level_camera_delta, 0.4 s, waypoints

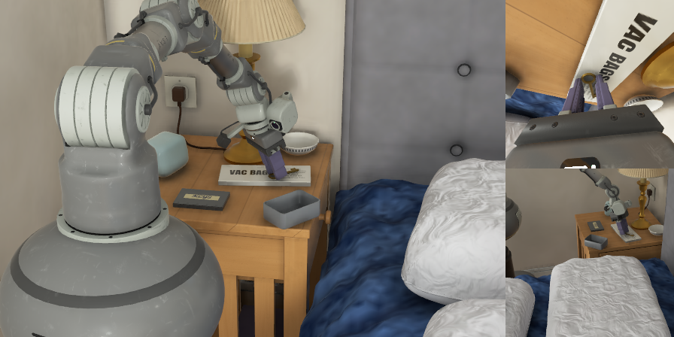R 44 804 1743, 30 94 17, -49 0 87, 25. Camera 1452, -1 42 91, 100 1 0

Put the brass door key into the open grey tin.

R497464471500495500476
